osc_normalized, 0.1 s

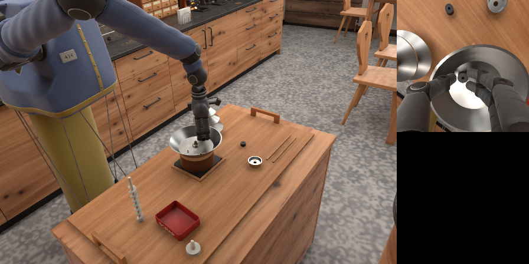R 708 79 140, 1 1 -100, 57 -82 0, 20, tips 0 -25 176, 15 18 178, -15 17 178. Base. Camera 1296 -821 863, -47 69 -55, 85 51 -8

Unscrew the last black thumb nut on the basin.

[0.000, 0.004, 0.001, 0.008, 0.003, -0.294, 0.71, 0.000, 0.010, 0.001, 0.000, 0.027, -0.001, 0.000, 0.021, 0.001, 0.000, 0.000, 0.000]
